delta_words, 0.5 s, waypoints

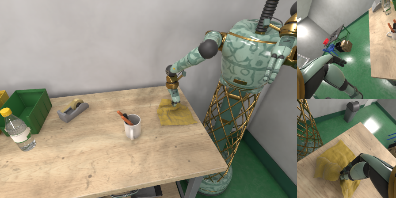R 145 604 738, -2 89 45, 24 44 -86, 0, tips 11 33 106, 17 40 105, 4 40 106. L 398 279 501, 0 100 0, 55 0 84, 81, tips 13 10 103, 18 -89 104, 3 -89 105. Camera 1495, 0 62 79, 100 -1 0

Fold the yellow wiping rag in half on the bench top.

R right 9 down 3 near 35 tipaway 14 cw 2 tipleft 2t502517494i499491496m500494497 L right 0 tipaway 0
